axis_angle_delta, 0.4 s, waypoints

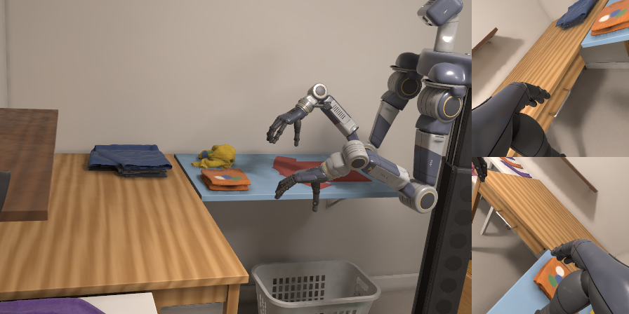R 512 -129 1023, 14 10 -98, 78 59 18, 96, tips 15 -12 123, 21 106 124, 4 106 125, -13 107 122, -28 101 104. L 479 276 936, 20 -5 -98, -94 26 -21, 96, tips 16 13 123, 22 -105 124, 4 -106 125, -12 -107 121, -28 -104 102. Base. Camera 639 1830 1493, 3 -96 -27, -99 -5 9

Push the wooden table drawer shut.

right thumb: 0.0 0.1 0.0; index: 0.0 0.0 0.0; middle: 0.0 0.0 0.0; ring: 0.0 0.0 0.0; little: 0.0 0.2 -0.1
left position: -1.0 0.3 1.7; rotation: -0.01 0.11 -0.99 2.2; thumb: 0.0 0.0 0.0; index: 0.0 0.1 0.0; middle: 0.0 0.0 0.0; ring: 0.0 0.0 0.0; little: 0.0 0.0 0.0
base: 0.0 0.0 0.0
